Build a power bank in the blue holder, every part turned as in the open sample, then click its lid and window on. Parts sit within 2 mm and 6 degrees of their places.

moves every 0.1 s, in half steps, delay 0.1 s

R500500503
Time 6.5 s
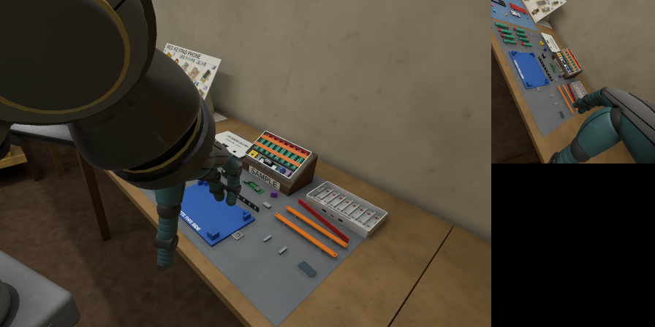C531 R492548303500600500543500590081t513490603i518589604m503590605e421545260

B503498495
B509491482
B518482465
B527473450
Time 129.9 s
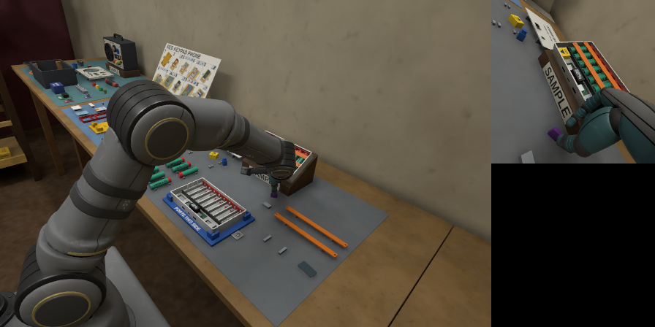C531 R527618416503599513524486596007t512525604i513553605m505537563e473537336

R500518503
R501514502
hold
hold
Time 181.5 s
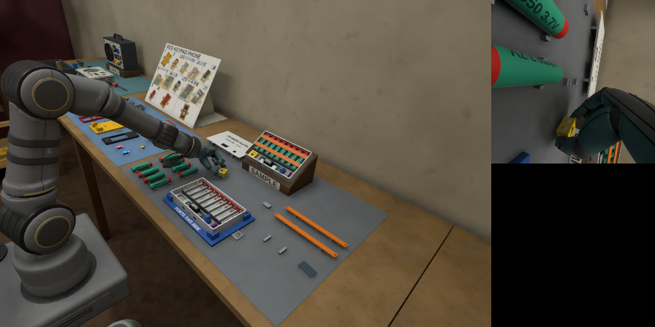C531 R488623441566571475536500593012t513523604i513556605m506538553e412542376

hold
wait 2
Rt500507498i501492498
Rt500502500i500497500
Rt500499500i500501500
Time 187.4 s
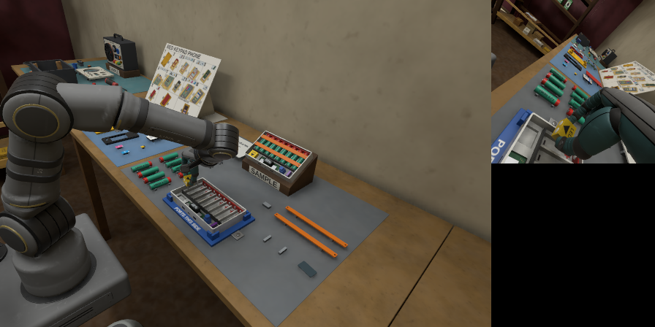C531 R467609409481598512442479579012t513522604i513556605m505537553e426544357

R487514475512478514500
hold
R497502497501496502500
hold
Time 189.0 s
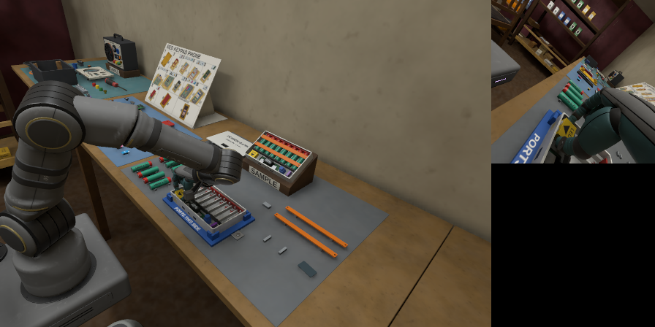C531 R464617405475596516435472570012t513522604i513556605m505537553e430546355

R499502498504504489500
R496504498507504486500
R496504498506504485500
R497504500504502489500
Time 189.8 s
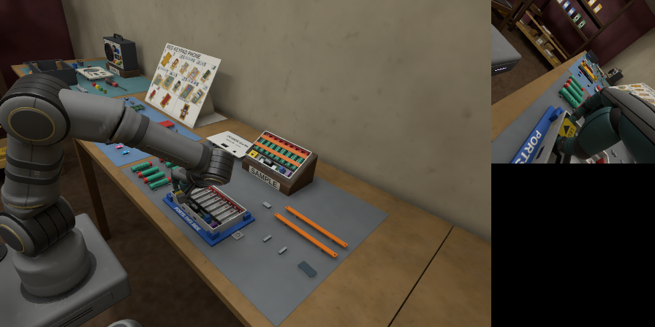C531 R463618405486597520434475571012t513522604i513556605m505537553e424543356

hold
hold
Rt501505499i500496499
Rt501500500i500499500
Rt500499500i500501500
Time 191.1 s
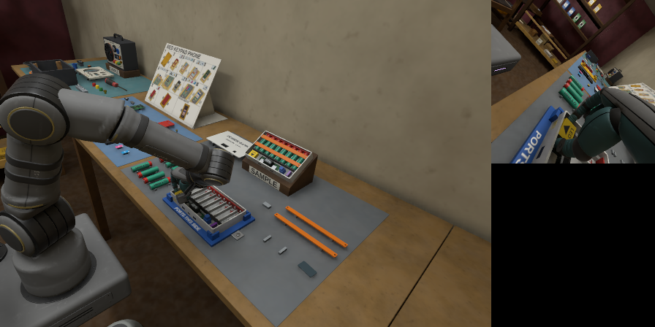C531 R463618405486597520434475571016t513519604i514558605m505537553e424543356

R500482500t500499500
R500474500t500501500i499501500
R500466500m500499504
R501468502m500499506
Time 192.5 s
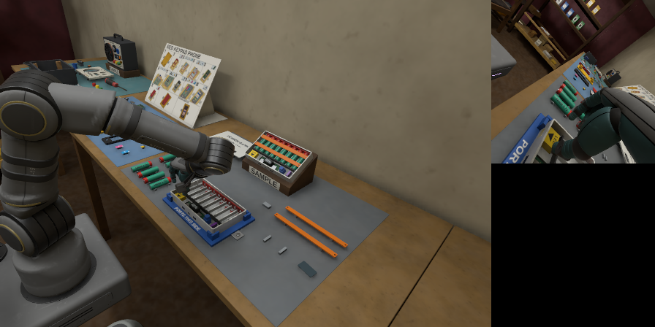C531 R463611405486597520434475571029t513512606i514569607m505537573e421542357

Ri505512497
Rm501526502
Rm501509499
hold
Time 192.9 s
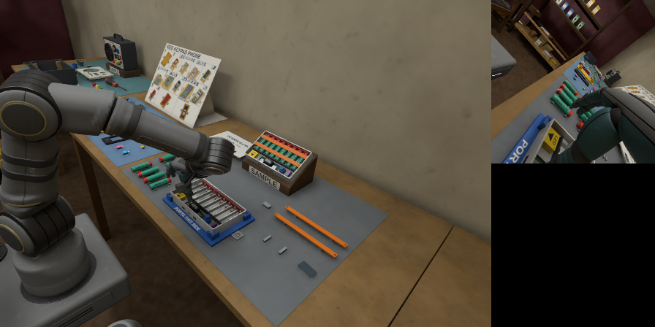C531 R463611405486597520434475571081t513491603i519588604m505587606e421542357

Rt500499500
R497496505t500511501i500490501m500494500
R487488516497500500500t500517501i500484501m500488500
R472482532495500497500t500516501i500485501m500488500
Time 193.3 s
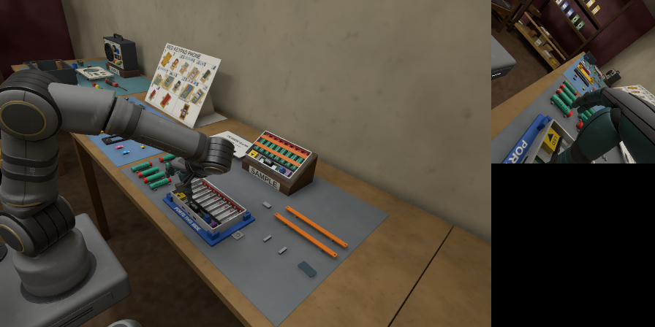C531 R463611405486597520434475571078t513495604i520583605m505587605e421542357

R454482551493500495500t500513500i500486500m500488500
R439488567491498492500t500513500i500487500m500488500
R431492579489498493500t500512500i500488500m500488500
R425496584488498492500t500506500i500495500m500488500
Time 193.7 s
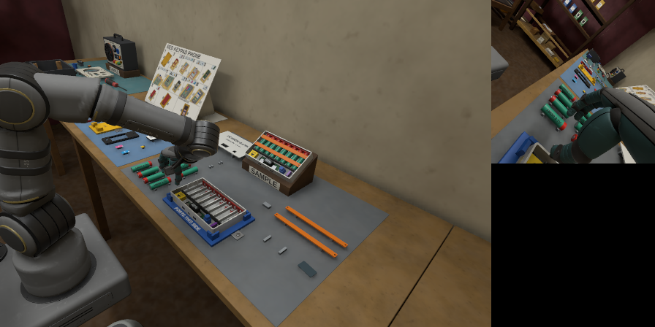C531 R454609414489598515433481572043t513513604i520565605m505571605e414540361

R422500587488500492500t500503500i500496500m500493500
R422504587489500491500t500502500m500495500
R422506587488500492500t500503500m500496500
R426508586491500492500t501510498i499495499m500494498
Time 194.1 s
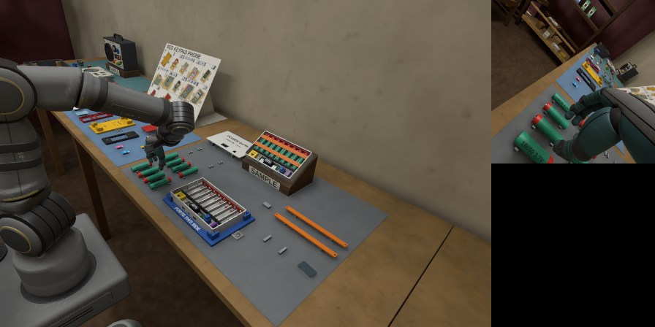C531 R439609431495600507432492573030t513518604i520560605m505561605e403539366

R428512582491500492500t500501500i500499500m500499500
R437518571492500494500t500507499i500496500m500496499
R450522555493500495500t499497501i501502501m500502501
R468520537
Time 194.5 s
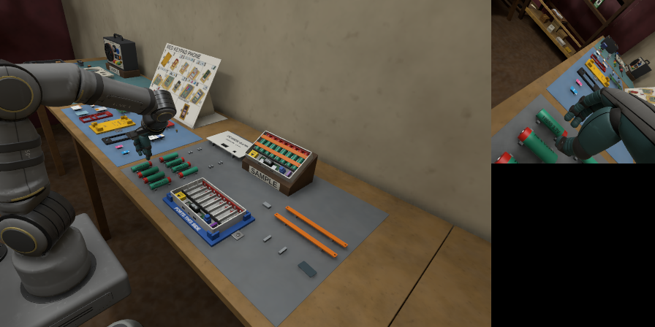C531 R428611443499600501431498573021t513523604i520557605m505557605e404540366

R487512519499500498500m500502501
R498504507i500501500
hold
hold
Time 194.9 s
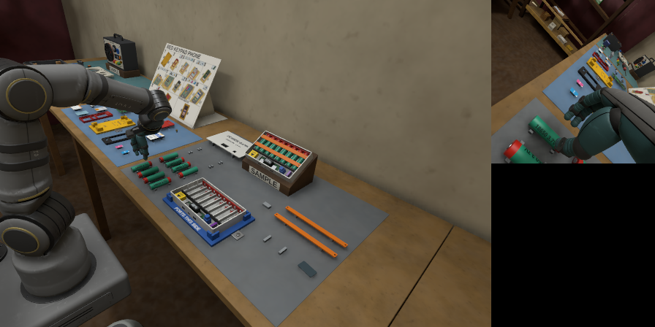C531 R425613447500600500432500573026t512520605i520559606m505559605e408540367

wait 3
R503500497
hold
R503500497
hold
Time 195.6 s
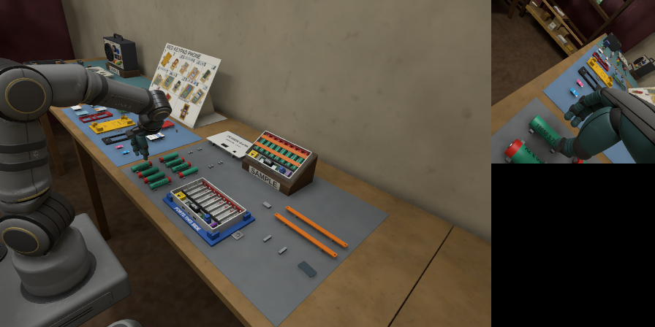C531 R426614446500600500432500573027t512520605i520559606m505559606e408540367

hold
R499512496
R495522494
R494530492
R495532494
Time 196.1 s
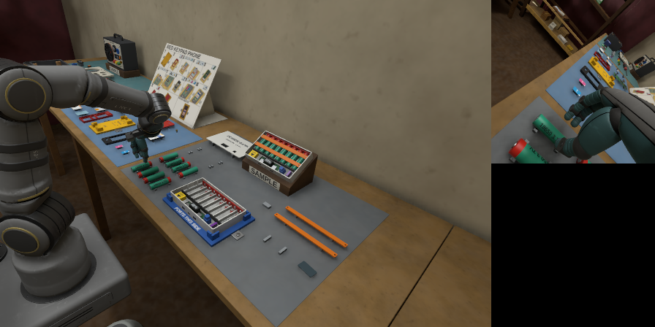C531 R425616446500600500432500573027t512520605i520559606m505559606e408540367

R499530496
R500526497
R502518499
R502514499
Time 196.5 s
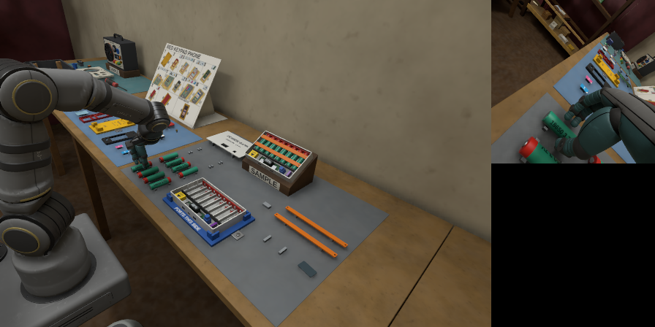C531 R424621445500600500432500573027t512520605i520559606m505559606e410540367

hold
hold
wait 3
Rt500506500i500494500m500494500
hold
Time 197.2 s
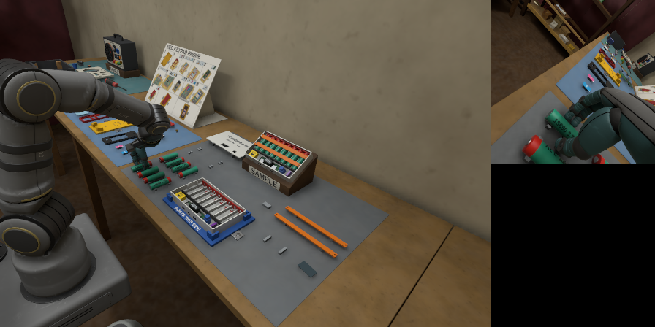C531 R425623445500600500432500573025t512521605i520558606m505558606e411540367

Ri500494500m500494500
Rt500505500i500494500m500494500
Rt500501500i500498500m500499500
Rt501505499i499498499m500498499
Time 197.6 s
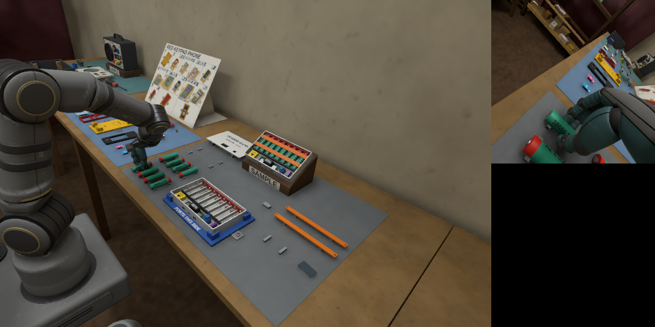C531 R424623445500600500432500573015t512525605i521552606m505552606e411540367

Rt501510497i499496498m500496498
Rt501511496i499495498m500495497
R500496500
R500492500t501511497i499493499m500494498
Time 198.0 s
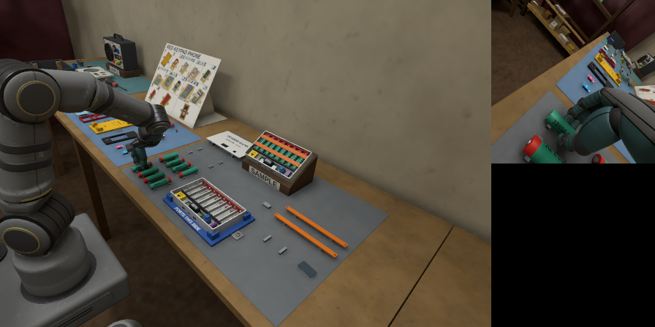C531 R425623445500600500432500573014t513526604i520552605m505552605e411540367

R509482495501500502500i499494498
R524468485503500503500
R549460469505500509500
R578460450509500514500
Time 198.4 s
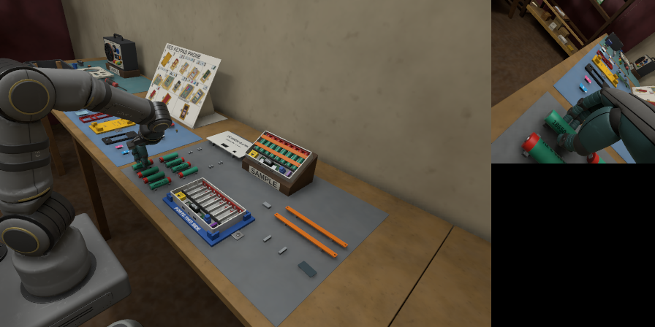C531 R428618443498600501432498573013t513526604i520552605m506552605e408540366

R601466436513500518500
R614474427514500520500e566510473
R617480425512502521500e584516463
R619482424512502521500e593524455
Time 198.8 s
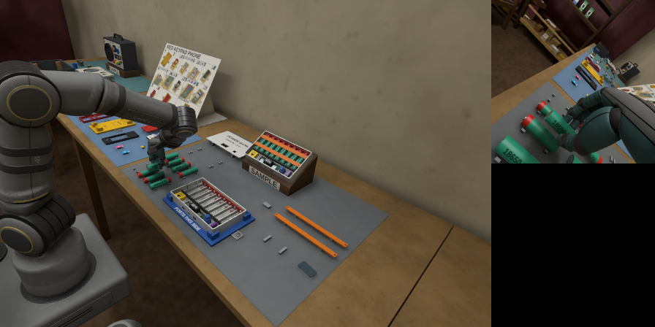C531 R446613431486599509433484572013t513526605i520552605m506552605e418541362

R616488423511502519500e593534455
R613494426513500518500
R602502435511500517500
R583510446509500514500
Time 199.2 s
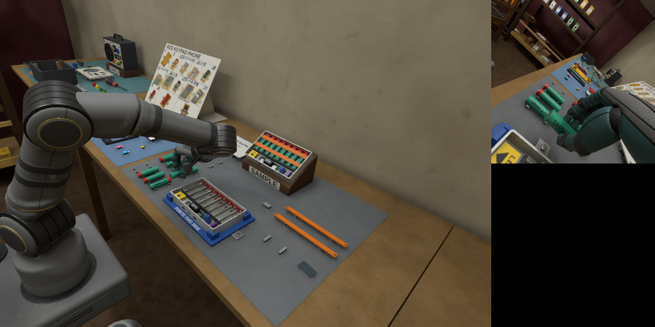C531 R465611418475595517436471571013t513526605i520552605m506552605e434548355

R556514464506500510500
R529510481
hold
hold
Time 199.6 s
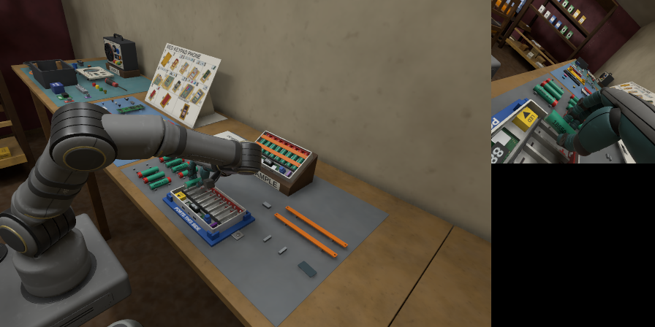C531 R473613413471594520437466570013t513526605i520552605m506552605e440552352

hold
hold
hold
R497498503
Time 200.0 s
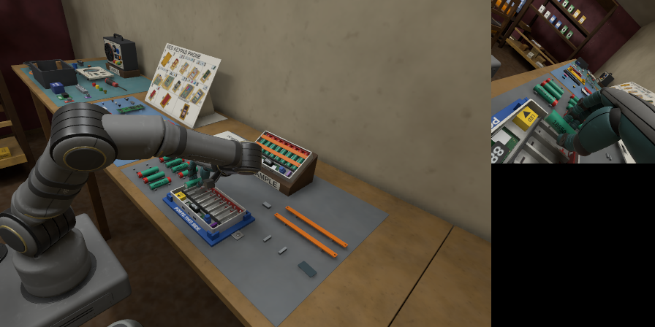C531 R473613414471594520437466570013t513526605i520552605m506552605e441552352

hold
hold
hold
hold
R501508502502500499500
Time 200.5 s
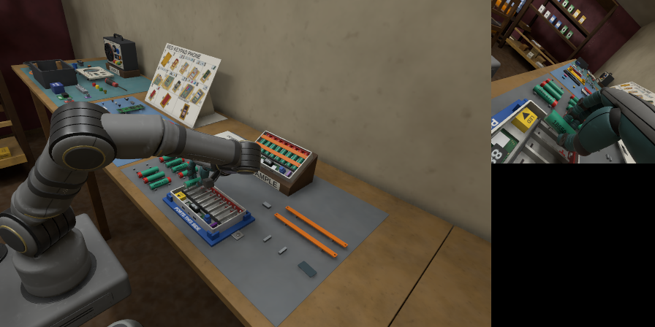C531 R472613414471594520437466570013t513526605i520552605m506552605e440552352

R501516502503500497500
R500518500
R500516500
R501510502
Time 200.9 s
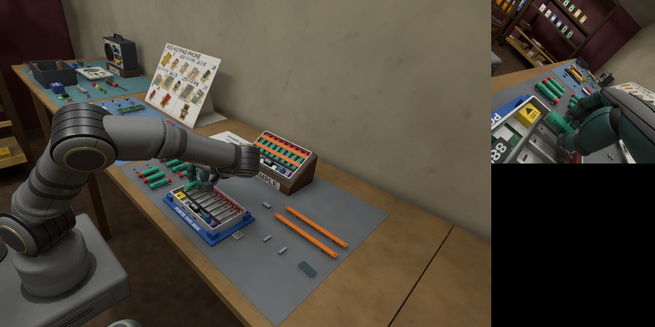C531 R472615414472594521437466570013t513526605i520552605m506552605e441553352

R504506505502500499500t501512496i500496499
R503504503505502493500
R500504500508502491500
R499504498508500491500
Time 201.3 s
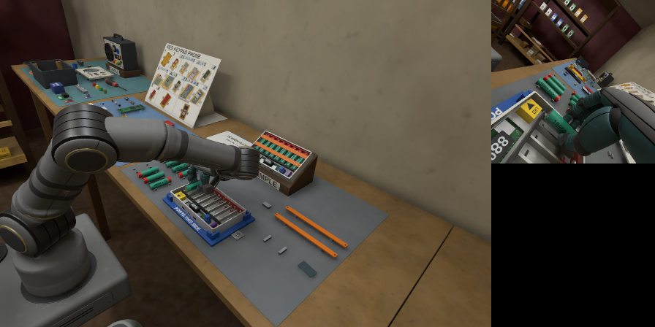C531 R473617414474594523437466569013t513526604i521552605m506552606e441553352

R499504498
R500506500
R500506500
hold
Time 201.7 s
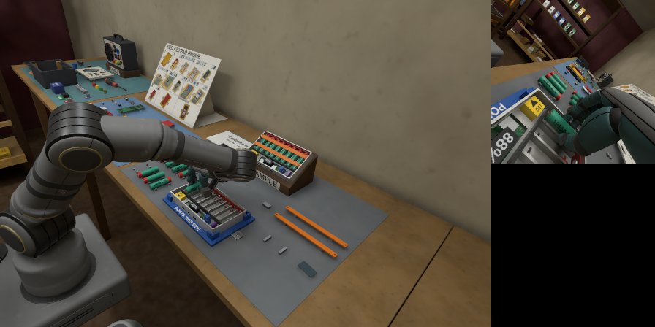C531 R472618414477594525435466568013t513526604i521552605m506552606e440552351

hold
hold
Rt501509498i499496499m499495498
Rt500503499i500499499m500498499
Rt500499500i500501500m500501500
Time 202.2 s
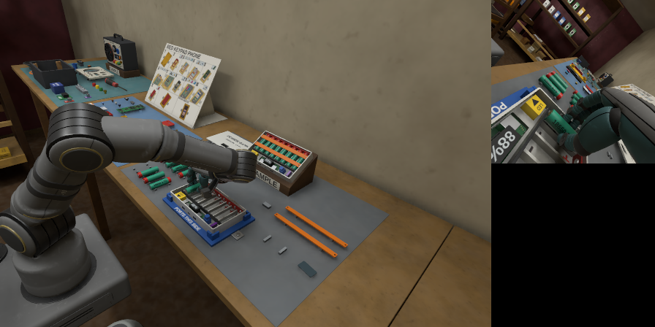C531 R472618414477594525435466568014t513526604i521552605m506552606e440552351

Rt500499500m500502500
Rt500499500i500502500m500502500
Rt500498500i500503500m500503500
Rt500497500i500503500m500503500
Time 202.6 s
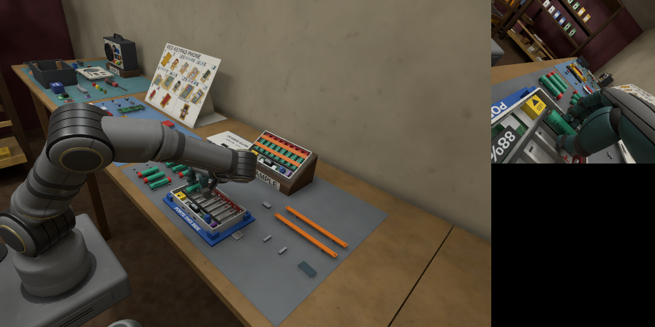C531 R472618414477594525435466568017t513524605i521554605m506554606e440552351

Rt500498500m500503500
R500500500m500503500
Rm500503500
Ri500502500
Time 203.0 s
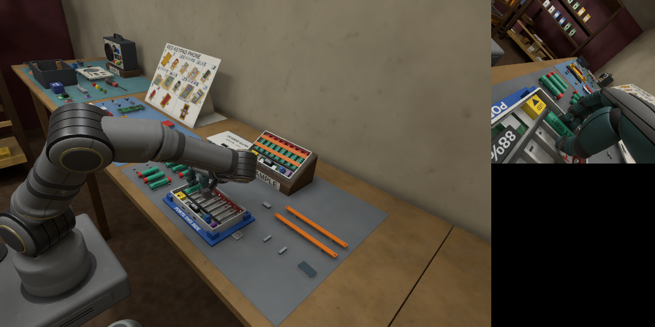C531 R472618414477594525435466568021t512522604i521556605m506556605e440552351

R500496500m501503501
R502490499m501503501
R502484499
R503478497
R502472499m499499500
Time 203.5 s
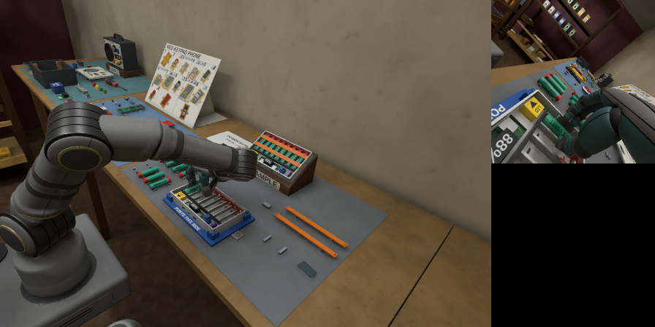C531 R473616414477594525435466568023t512522604i521557605m506558606e440552351

R502468499i499499500
R501476502
R501486502
hold
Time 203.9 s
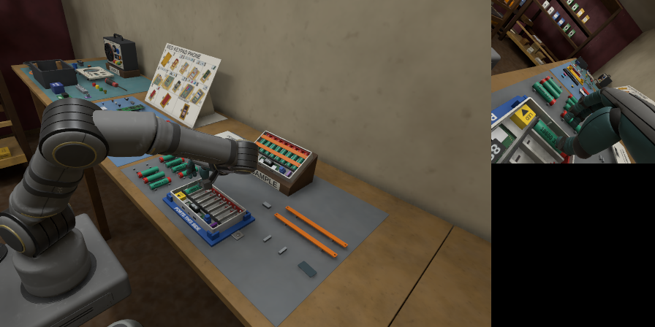C531 R473611414477594525435466568022t512522604i520557605m505557606e438551352

hold
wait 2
Re495494510
Re493492519
Re489490527
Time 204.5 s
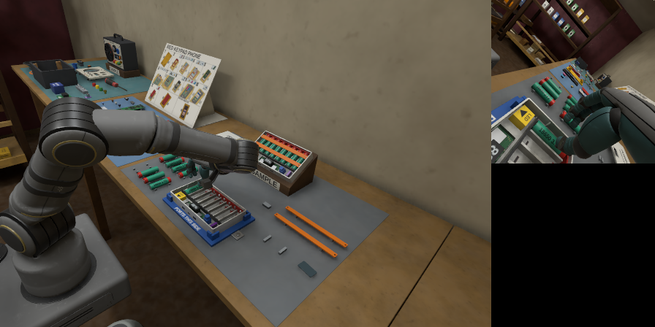C531 R473611414477594525435466568022t512522604i520556605m505557606e438550352

hold
hold
hold
hold
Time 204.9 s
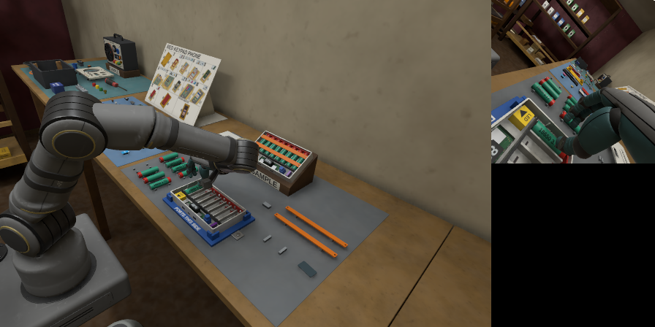C531 R473611414477594525435466568022t512522604i520556605m505557606e437549356

R488492507497500497500
R474484516496500495500
R449480533491500492500
R430484544488500489500
R411490556484500484500
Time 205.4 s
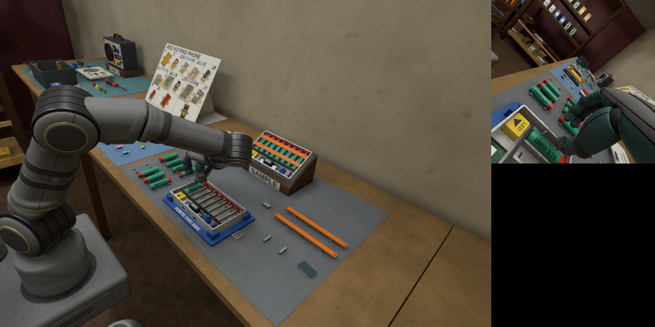C531 R467609417480595522434470569022t512522604i520556605m505557606e429545358

R403496561481500484500
R398502565481500484500
R399506567481500484500
R402512564481500484500
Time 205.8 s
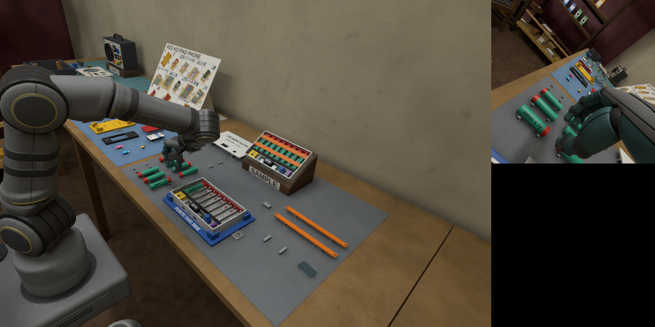C531 R450608428490599511432485572022t512522604i520556605m505557606e413540364

R408516559484500484500
R427522546487502488500
R446524532491500492500
R471518519495500497500
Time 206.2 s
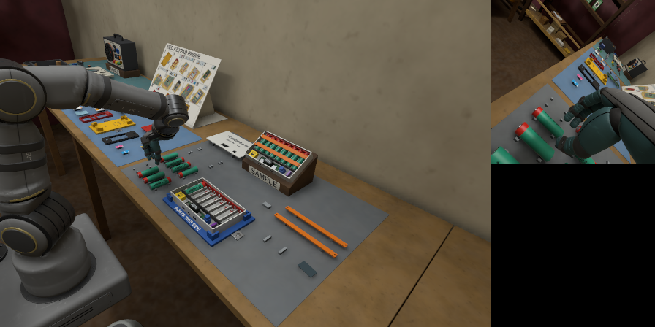C531 R436611437498600502431497573022t512522604i520556605m505557606e406540366

R488508507499500498500
R498502501
hold
hold
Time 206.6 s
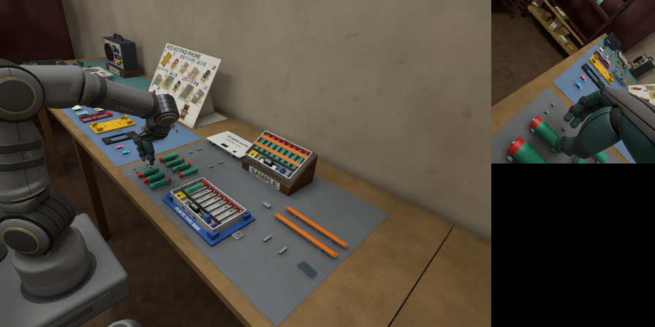C531 R432614439500600500432500573022t512522604i520556605m505557606e405540366

hold
hold
hold
R504500499
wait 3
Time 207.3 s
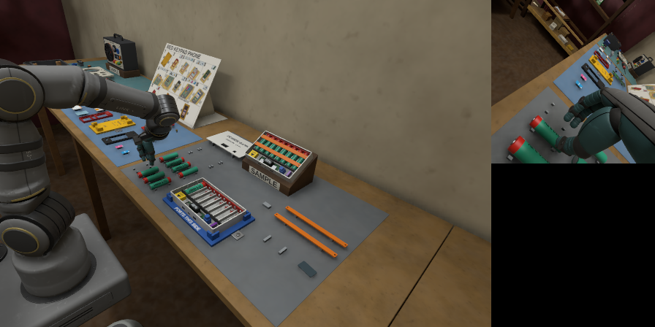C531 R433614439500600500432500573022t512522604i520556605m505557606e406540366

hold
R497510497
R495522494
R494530492
R495532494
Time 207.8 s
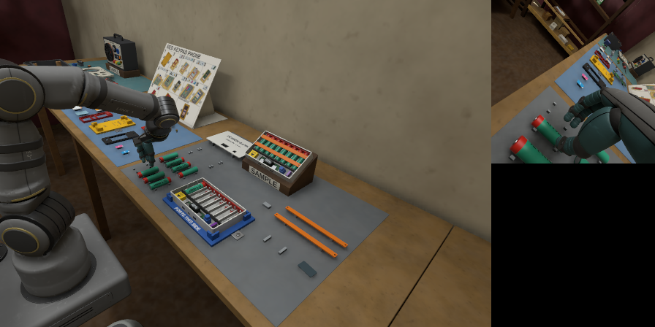C531 R432616438500600500432500573022t512522604i520556605m505557606e406540366

R499530496
R500526497
R502520499
R500512500
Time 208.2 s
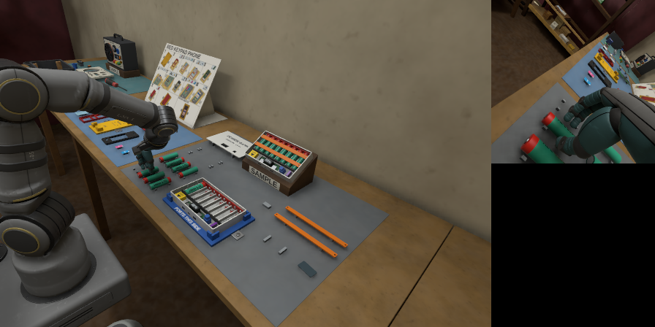C531 R432621438500600500432500573022t512522604i520556605m505557606e407540366

R500506500
hold
hold
hold
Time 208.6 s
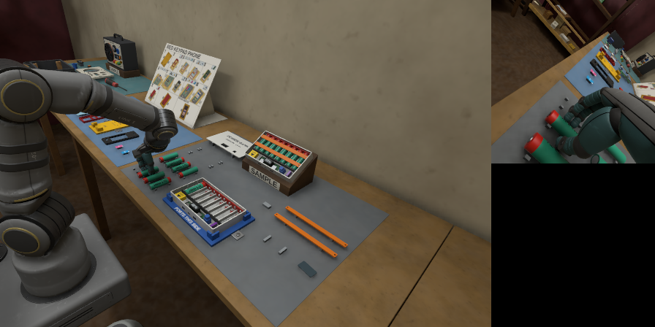C531 R431622438500600500432500573022t512522604i520556605m505557606e408540366

R503500500t500505500i500496500m500494500
hold
Rt500505500i500495500m500494500
Rt500505500i501500500m500499499
R502500499t500503499i500499499m500497498
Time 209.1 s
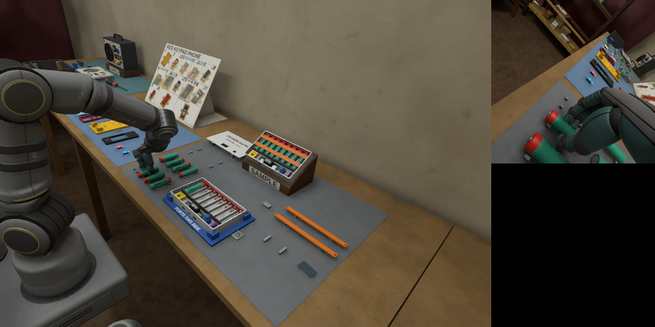C531 R431622438500600500432500573015t513526605i520553606m506553606e409540366

Rt501507498i499497499m500495498
Rt501510496i499494498m499493497
hold
R502496499t501510497m499493498
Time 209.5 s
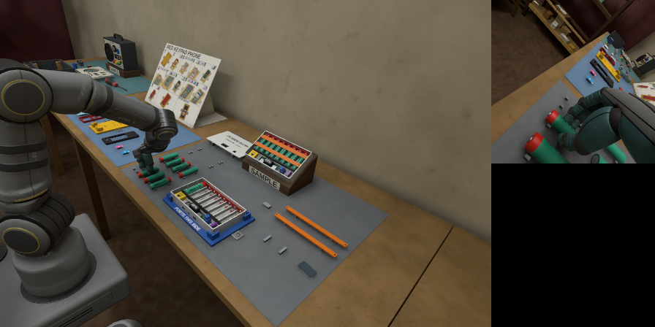C531 R432623438500600500432500573014t513527604i520553605m505553605e409540366

R502492499i499495499
R503480497499502498500
R507464496497508497500
R514458491493518495500
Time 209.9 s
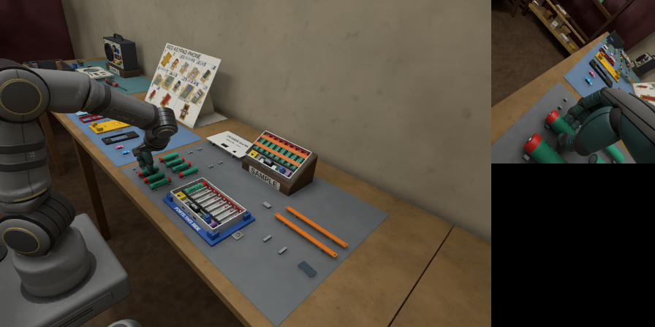C531 R432620437501600500433501574013t513526604i520552605m505552606e406540366

R520462486491528492500
R526474481488536492500
R530482480487542490500
R532486479488544492500
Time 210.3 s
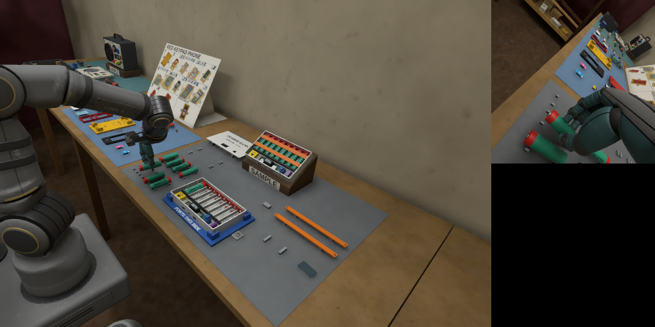C531 R435614435504600494446508584013t513526604i520552605m505552606e398540366

R532488479488544492500
R533490477488544495500e464506510
R534492479488544495500
R534492479489544496500
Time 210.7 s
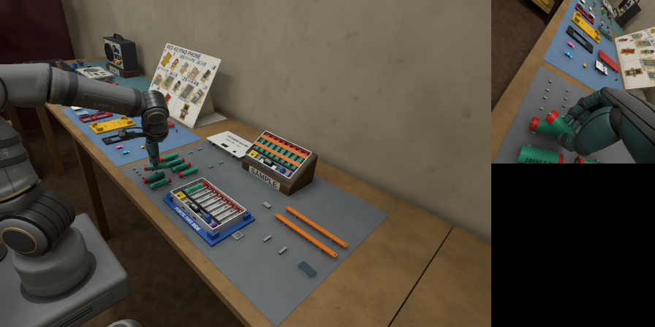C531 R442612430505598483474517595013t513526604i520552605m505552606e390541367

R533492477489544496500
R535492476490544498500
R535494476490544498500
R536494478493544498500
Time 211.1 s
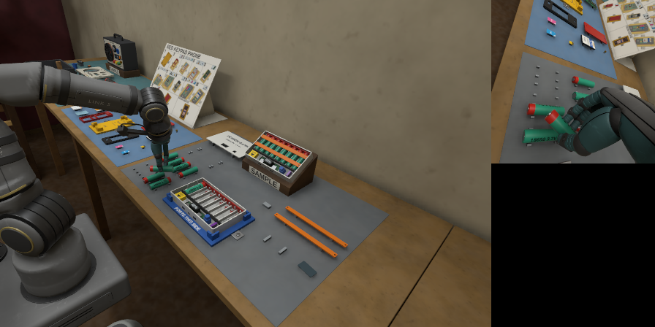C531 R447611426502597476501524597013t513526604i520552605m505552606e386542369

R535494476494544500500e484508519
R535494476494544500500
R535496476494546500500
R535496476497546500500
